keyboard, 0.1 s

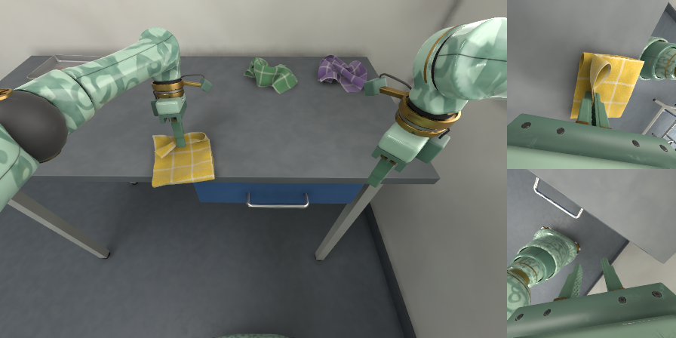R 235 338 255, -1 100 1, 71 0 70, 36. L -189 428 425, 3 95 -32, 12 -32 -94, 3. Base. Head 0 52. Camera 1323, 0 79 62, 100 0 0

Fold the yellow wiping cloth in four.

L> a1 w2 z11
